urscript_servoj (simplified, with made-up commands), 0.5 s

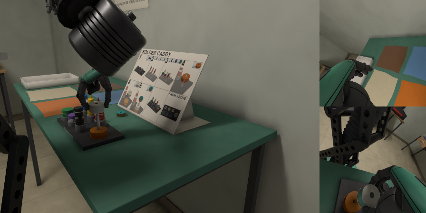R joints -34 40 18 122 80 -94 -95, 208 -291 121, 4 1 -100, -24 97 0, 40, tips 15 18 124, 24 74 125, 7 73 126, -10 43 56, -22 42 51. L joints 61 -17 -18 72 -8 -100 23, 596 -20 424, 0 0 -100, -100 0 0, 96, tips 15 12 123, 21 -106 124, 4 -106 125, -13 -107 122, -28 -104 102. Torso joints 418. Base. Camera -471 -507 334, 95 2 -30, 3 -100 0
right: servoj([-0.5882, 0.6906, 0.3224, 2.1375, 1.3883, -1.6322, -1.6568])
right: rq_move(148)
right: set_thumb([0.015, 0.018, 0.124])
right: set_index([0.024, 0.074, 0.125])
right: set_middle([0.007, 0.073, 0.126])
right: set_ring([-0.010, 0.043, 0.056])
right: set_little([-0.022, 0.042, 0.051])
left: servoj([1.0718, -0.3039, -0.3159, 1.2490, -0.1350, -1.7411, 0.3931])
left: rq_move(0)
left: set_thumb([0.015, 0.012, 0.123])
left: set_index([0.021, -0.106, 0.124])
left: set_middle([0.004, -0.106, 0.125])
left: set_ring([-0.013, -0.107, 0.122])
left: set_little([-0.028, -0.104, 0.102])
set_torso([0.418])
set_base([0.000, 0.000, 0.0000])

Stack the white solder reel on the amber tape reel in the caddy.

right: servoj([-0.5805, 0.6844, 0.2888, 2.1013, 1.3659, -1.6058, -1.6847])
right: rq_move(188)
right: set_thumb([0.017, 0.034, 0.121])
right: set_index([0.023, 0.066, 0.124])
right: set_middle([0.007, 0.066, 0.124])
right: set_ring([-0.010, 0.043, 0.055])
right: set_little([-0.021, 0.041, 0.052])
set_base([0.000, 0.000, 0.0001])
